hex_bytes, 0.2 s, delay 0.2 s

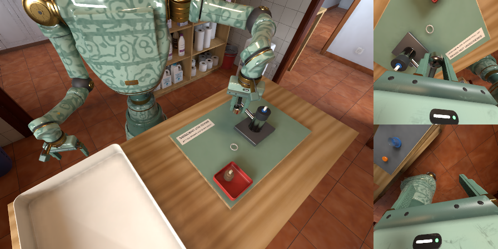R -509 718 386, 0 100 0, -99 0 -17, 110. L 204 455 450, 0 100 1, -96 0 29, 33. Base. Camera 1505, 2 78 63, 100 -3 0

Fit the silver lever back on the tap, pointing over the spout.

8008008008008008000007A27457FB7F5802633CAB800800800
